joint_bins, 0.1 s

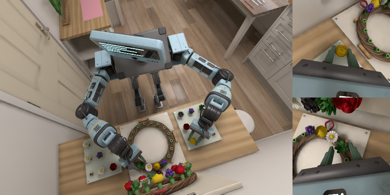R joints 126 29 -72 74 -101 73 8, 725 -135 67, 47 33 -82, 59 -81 1, 47. L joints 118 44 -64 93 -97 70 2, 663 181 58, 45 -45 -77, -70 -71 0, 36. Torso joints 254. Base. Camera 741 -23 910, -43 0 -90, 19 98 -10

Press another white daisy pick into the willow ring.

131 134 131 135 131 133 129 110 135 121 129 126 128 134 134 0 128 128 128 128
